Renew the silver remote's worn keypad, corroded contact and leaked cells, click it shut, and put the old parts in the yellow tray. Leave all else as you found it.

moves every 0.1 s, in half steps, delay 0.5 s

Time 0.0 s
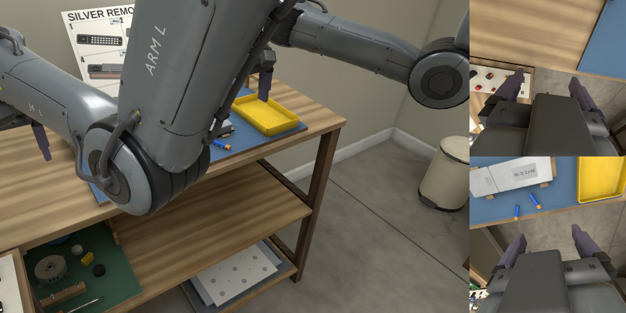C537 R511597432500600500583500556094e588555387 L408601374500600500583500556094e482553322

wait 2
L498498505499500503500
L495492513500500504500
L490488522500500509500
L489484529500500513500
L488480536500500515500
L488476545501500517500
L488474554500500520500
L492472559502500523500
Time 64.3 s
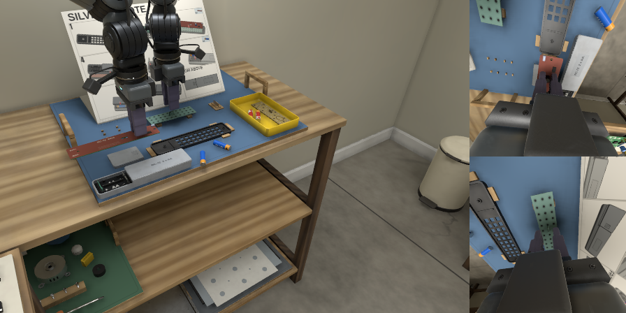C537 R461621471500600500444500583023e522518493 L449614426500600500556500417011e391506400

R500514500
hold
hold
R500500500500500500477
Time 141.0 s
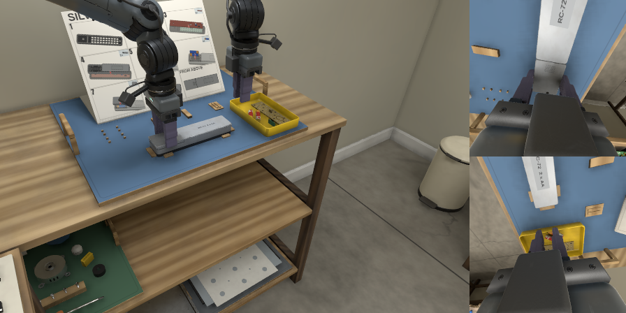C537 R510611465500600500444500583020e563512509 L463626435500600500555500417053e403521405

L500514500
L500508500
L500504500
L500500500
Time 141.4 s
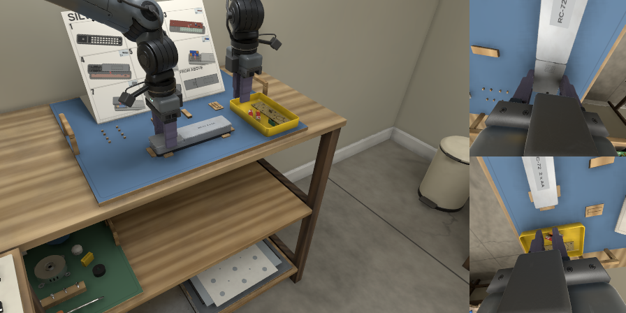C537 R510611465500600500444500583020e563512509 L463626435500600500555500417053e404521405

L502498501
L502494501
hold
hold
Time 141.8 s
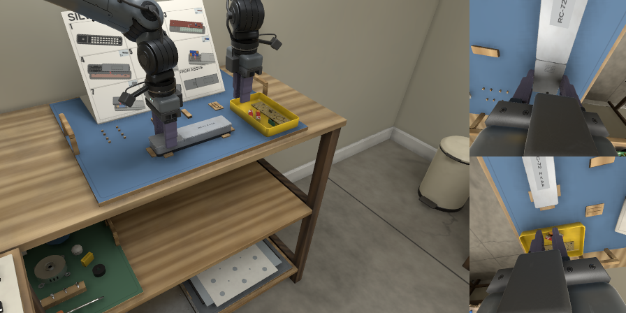C537 R510611465500600500444500583020e563512509 L463626435500600500555500417053e403521405

R500500500
hold
hold
L500502500
L500504500500500500515
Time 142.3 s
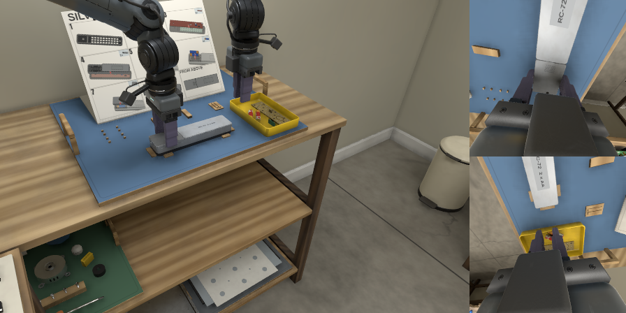C537 R510610465500600500444500583020e563512509 L463625435500600500555500417053e404521406

hold
hold
hold
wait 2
L500498500
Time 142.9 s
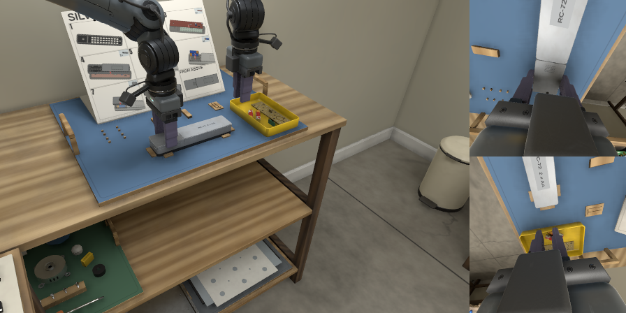C537 R510610465500600500444500583020e563512509 L463626435500600500555500417053e404521405

L498480499
L497458498
L484446492
L470444480e462464481
L447456464e449460458
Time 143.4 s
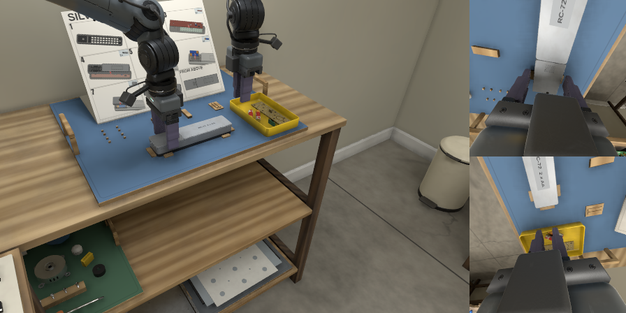C537 R510611465500600500444500583020e563512509 L463626435500600500555500417068e404521405

L430472450e443462435
L425482447e445464424
L430484453e454466425
L446488461500498500500e468472437
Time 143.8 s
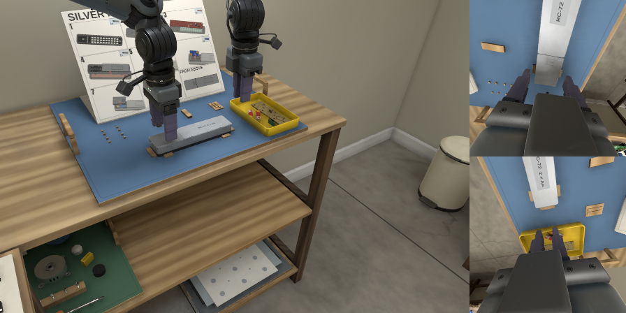C537 R510611465500600500444500583020e563512509 L461616434500600500555500417068e398516403

L465492474
L483496489
L495500497
hold
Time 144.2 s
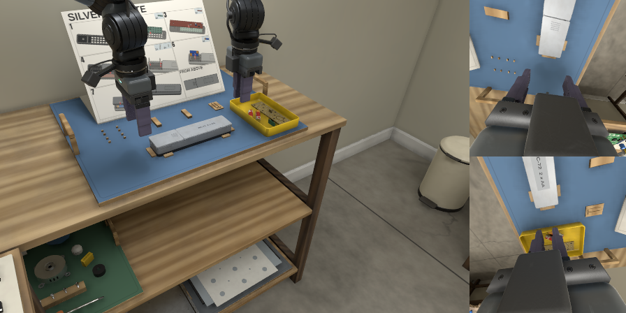C537 R510611465500600500444500583020e563512509 L446610424500600500555500417068e386508388

L500500500
hold
hold
hold
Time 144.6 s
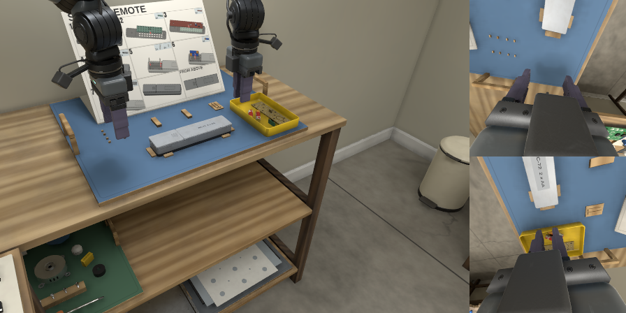C537 R510611465500600500444500583020e563512509 L439608419500600500556500417068e384505382

hold
hold
hold
hold
